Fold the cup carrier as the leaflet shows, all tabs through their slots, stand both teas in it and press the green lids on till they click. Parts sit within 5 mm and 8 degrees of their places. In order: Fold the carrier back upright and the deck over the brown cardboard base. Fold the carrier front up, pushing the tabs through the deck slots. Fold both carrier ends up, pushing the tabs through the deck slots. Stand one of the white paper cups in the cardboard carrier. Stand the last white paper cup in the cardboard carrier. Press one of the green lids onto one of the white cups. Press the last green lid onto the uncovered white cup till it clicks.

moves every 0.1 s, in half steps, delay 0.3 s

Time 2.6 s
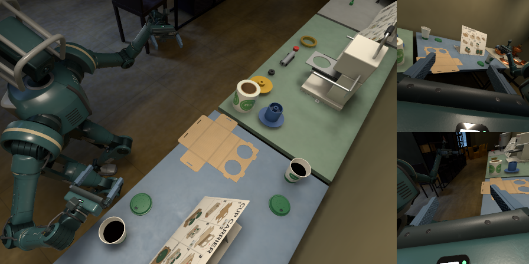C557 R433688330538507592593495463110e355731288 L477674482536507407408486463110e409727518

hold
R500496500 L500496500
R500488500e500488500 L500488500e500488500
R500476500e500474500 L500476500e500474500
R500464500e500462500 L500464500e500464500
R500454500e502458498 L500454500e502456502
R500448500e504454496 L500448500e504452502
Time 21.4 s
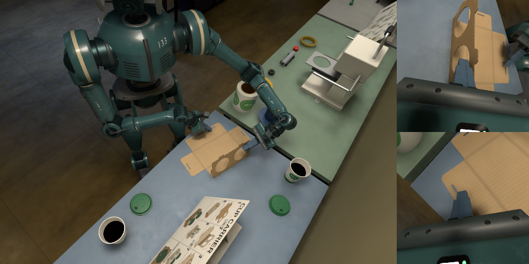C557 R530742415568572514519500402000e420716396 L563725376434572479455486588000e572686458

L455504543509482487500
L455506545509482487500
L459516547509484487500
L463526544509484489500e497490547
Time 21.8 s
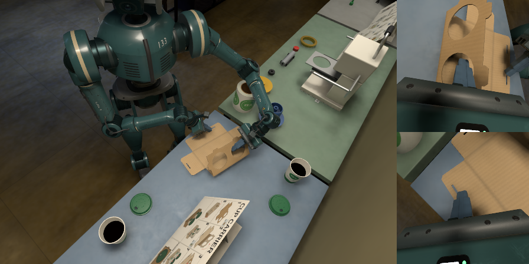C557 R530742415568572514519500402000e420716396 L552731380441577475449488585000e570688467

L466532538509486491500
L471534529507490493500
L474536521506494497500
L481532512504496498500
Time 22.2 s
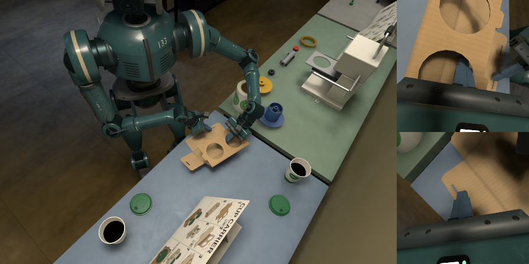C557 R530742415568572514519500402000e420716396 L543734389452584473437488577000e571684479

L491520505
L496510500
hold
hold
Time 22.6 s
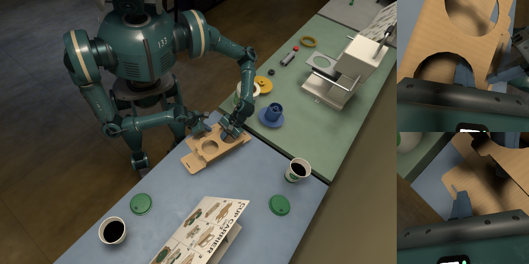C557 R530742415568572514519500402000e420716396 L539740394457587474432488572000e570685483

R500504496499498508500 L500512496
R498498498498494514500 L502520496502500500500
R496490498496492521500 L502522496
R494484501495490525500e545474469 L502516498
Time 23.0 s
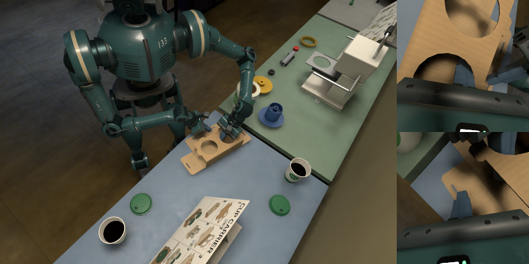C557 R530742415568572514519500402000e420716396 L538741394458587474432488572000e570685483

R490484501495488529500e549464456
R482490500494488533500e549458450
R474496501494488533500e542460457
R470500501491486531500e537468472
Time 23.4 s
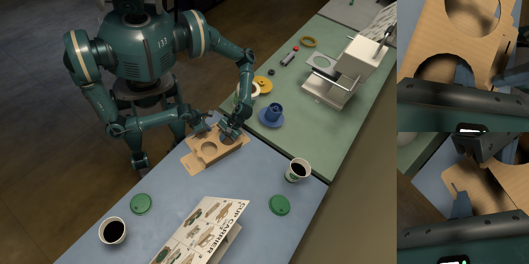C557 R529741415557581515525501403000e426713392 L538744394458587475432488572000e569687482

R466502504491486531500e533476486
R466502504492486533500e534472484
R468502502491486531500e536464480
R470502501491488529500e533468486
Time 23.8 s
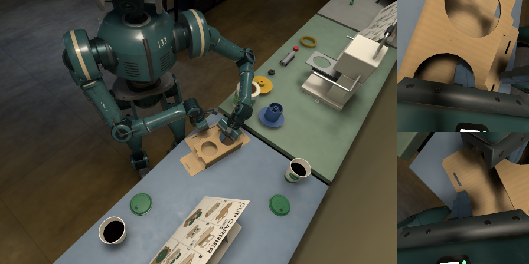C557 R524740415535592514533501406000e435705383 L538744394458587475432488572000e569686482

R474504501491488527500e531470491
R480506500491490523500e531470491
R488510497492492519500e528476497
R494512499494492515500
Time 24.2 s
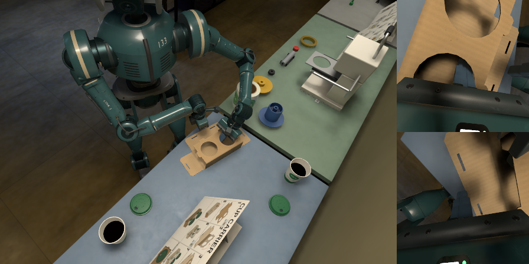C557 R517740415513599509542503409000e442698380 L538744394458587475432488572000e569686482

R498516498497496508500
R500518500
R500514500
hold
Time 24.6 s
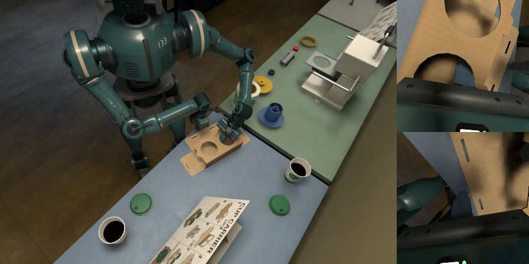C557 R514743415498600503548504412000e448694380 L538744394458587475432488572000e569687482

hold
R502504500
R502506500
hold
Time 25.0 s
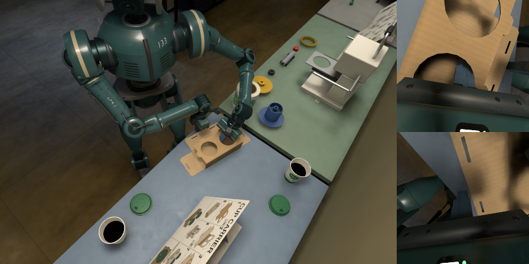C557 R514745415497600503548504412000e448694381 L538744394458587475432488572000e569687482

hold
R501504494 L502512498502500498500
R502502486500498502500 L502512498504500496500
R504502481
R506502483502500498500
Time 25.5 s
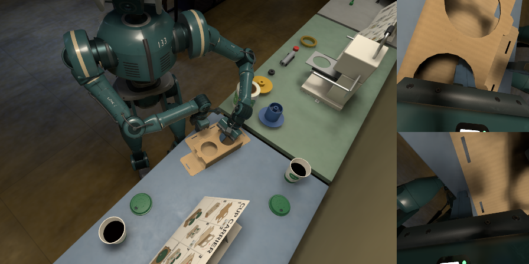C557 R514745415497600503548504412000e448694381 L538744394458587475432488572000e569687482

R507502489506502485500
R507500491511502473500
R505496491514502464500
R505488491514502460500 L500512502502502500500
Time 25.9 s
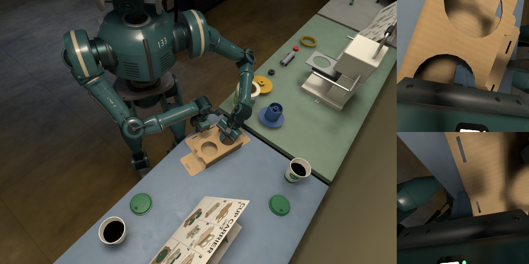C557 R514745413498600505549505413000e448693380 L538744393459588475431488572000e569687481

R507480491510502461500
R509474491508500461500
R521470492506500463500
R534468496506500465500
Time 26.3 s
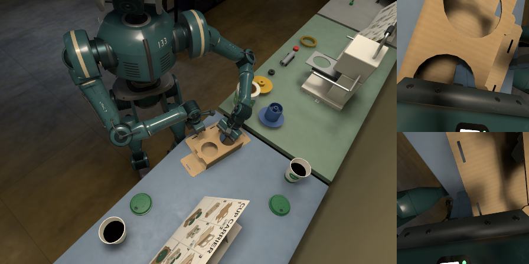C557 R515743413523596515549502413000e436698374 L539744393460588475431489572000e569687481

R546464497506500467500
R551462490508498467500
R560460479508498467500
R561460473509498469500
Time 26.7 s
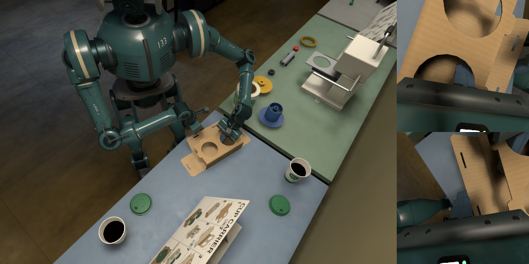C557 R519737412546587520549495413000e426700371 L539744393460588475431489572000e569687481

R542472481506500481500
R517488492503500492500
hold
hold
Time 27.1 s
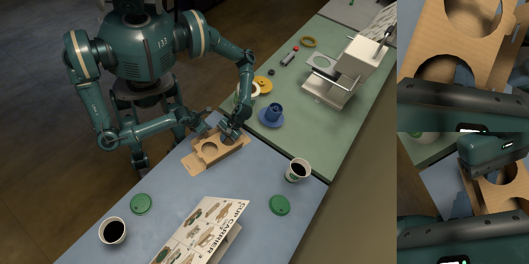C557 R530729408562574526549490413000e425700370 L539744393460588475431489572000e569687481

R507498491504500502500 L496512504
R514494482509500505500 L496512504500500502500
R512496485509500505500 L496512504500500504500
R505498493 L496512504499500506500
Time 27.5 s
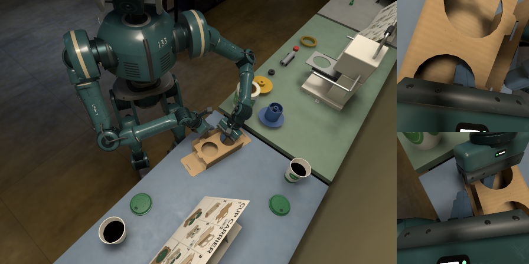C557 R531728408563572528549491413000e425700370 L539744393460588475431489572000e569687481

L496512504499500506500
L496512504497500506500
L496512504497500506500
L496512504495500507500
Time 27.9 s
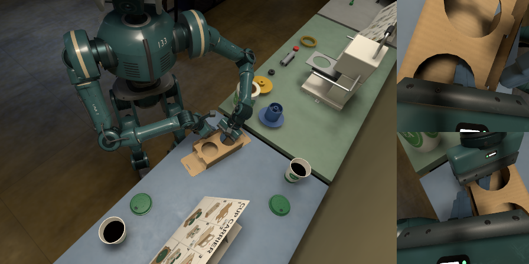C557 R532728406561573531549496413000e427699369 L539744393459587474431489572000e569687482

R505500493 L496512504494500503500
R507500489502502500500 L496512504494500499500
R509500487 L496512504498500498500
R511500487 L496512504500500498500
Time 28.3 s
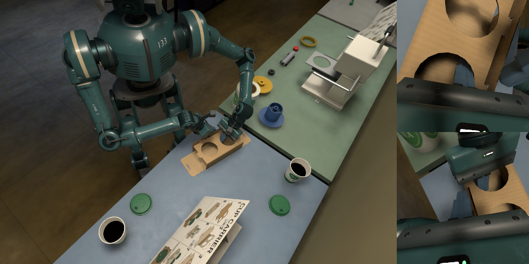C557 R533728406561573531549496413000e427698369 L539744393457586471431490572000e569686483

R510500485
R510500485
R510500485
hold
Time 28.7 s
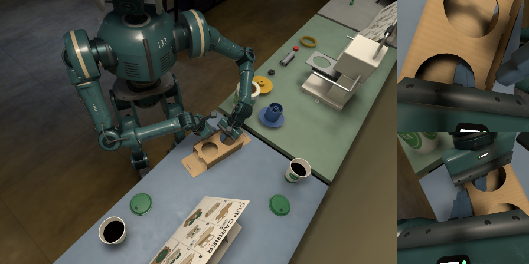C557 R533728405561573532549497413000e428698369 L539744393459586471431492572000e569686483

hold
hold
R496500504 L493510507
R490498515 L494506505
R488494517e493510509 L506494499502500504500
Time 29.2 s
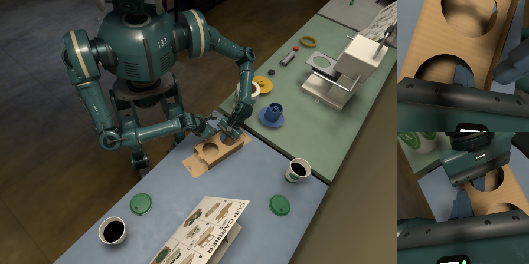C557 R534728404560573532550497413000e428698369 L539744393459587471431492572000e569686483

R491490513 L521482490505500506500
R495486509500500502500 L537464486
R495482509502500502500 L543452491500500502500
R495478511 L538442500498498502500
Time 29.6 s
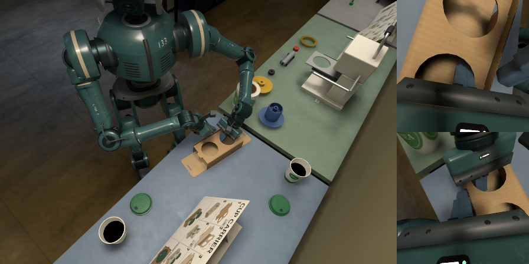C557 R532727406561573531549496413000e427699369 L539743393458586472431490572000e569686483

R493476509502500502500 L529440507496494504500
R493474509504500502500 L521438512496492504500
R493476507502502502500 L520440514496490502500
R485484488499514506500 L522464518500486498500e511452529
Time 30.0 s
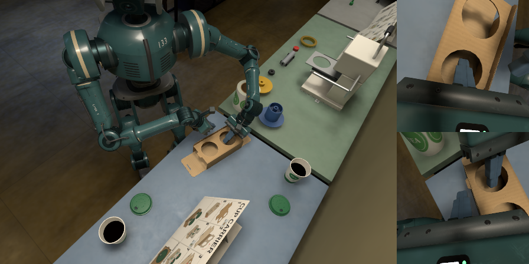C557 R531723408561573532549498413000e427699369 L547734392456586472431488572000e572681482

R476492464495526511500 L524488519505480491500e507460525
R473498453495532513500 L527502521511474489500e508456519
R472498451495534513500 L529504523513474487500
R470498449495534513500 L529504523513474487500
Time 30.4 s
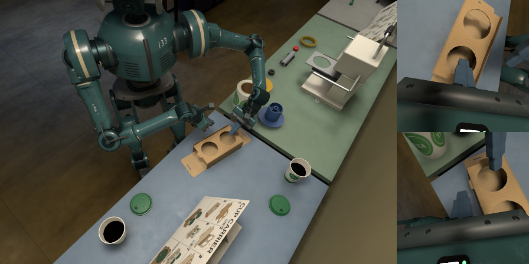C557 R529718408560574530545500411000e427698368 L552722395458584467426489566000e576670488

R470498451495534513500 L529504523513474489500
R470500451496536515500 L529504523513472489500
R470502451498536516500 L528504521513472489500e504466504
R470504451500534516500 L528506519513472491500e497502508
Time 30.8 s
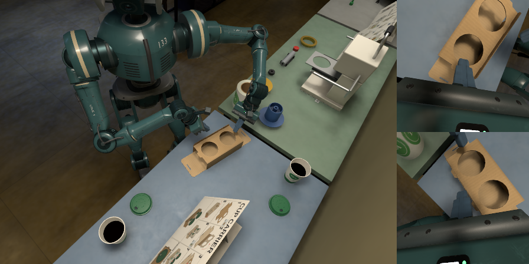C557 R522718396558581511519499402000e423697366 L558723400474591468413491548000e578657492

R470508451500534516500 L530508519513470492500e493522511
R472512451500534516500 L530510519513470492500e493524509
R472516451500534516500 L528512517511468493500e494518505
R475518453502532516500e499490492 L528514515511468493500e498508498
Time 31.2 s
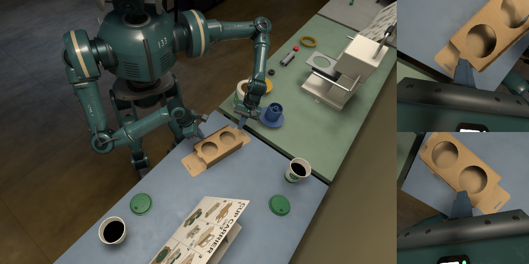C557 R517718387551586497496499400000e422697365 L563724404485595472405494531000e578653492

R475522453504532518500e500480482 L530516513511468495500e501508494
R477524452506534517500e501474476 L529518509509468495500
R477528452506534517500e502476478 L527522507508468497500
R479530452508534515500e503484488 L529522505508466497500
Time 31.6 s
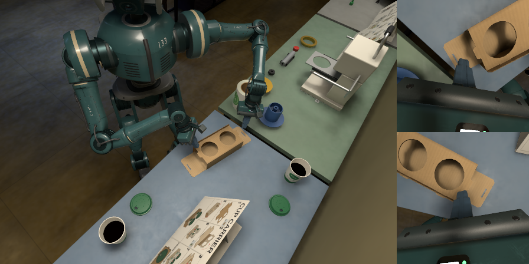C557 R511721376538591487472498404000e422696364 L569726408496597478400497507000e577657493

R479532454508532515500 L528522503508468497500
R479532456510532515500 L527522503508468495500
R479532460510530515500 L525522503506470497500
R484528464509526511500 L523518504506474497500
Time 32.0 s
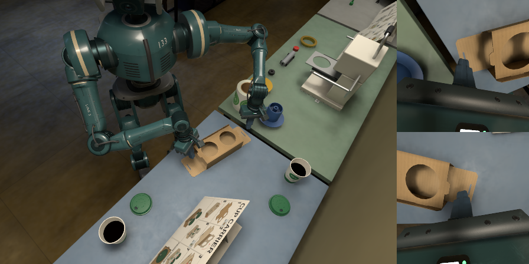C557 R507727366523596483450497414000e422691360 L576730409503599484401500483000e577662492

R487524469507522509500 L519516504506478497500
R489518477505516508500 L512512503504484500500
R492512483505512506500 L510508501502488500500
L506504499
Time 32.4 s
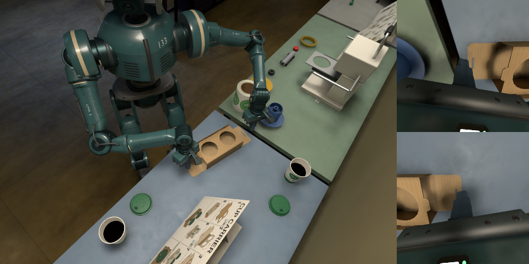C557 R503734357509599487432496426000e423691360 L581735410507599490408503462000e575668490

hold
R500500500
hold
R500504500500500502500 L500502500502498500500
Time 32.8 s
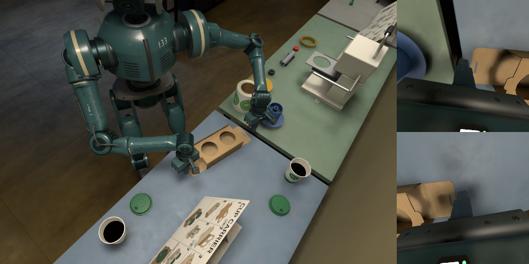C557 R501737353504599490426496433000e424691361 L583736411508599493412504453000e575671489

R502514500505500506500 L502514496506498503500
R506526497509498509500 L501528492511498507500
R508532497513498511500 L503532488513500507500
R508532497513498509500 L501532490515500506500
R504526498507498505500 L499528494
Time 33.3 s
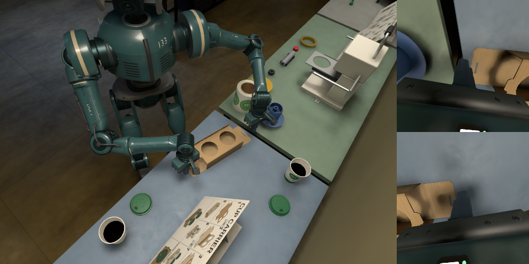C557 R501738353502600491426495433000e425691361 L583738410508600495412504453000e574673488

R502522498 L500522498
R500512500 L500512500
hold
hold
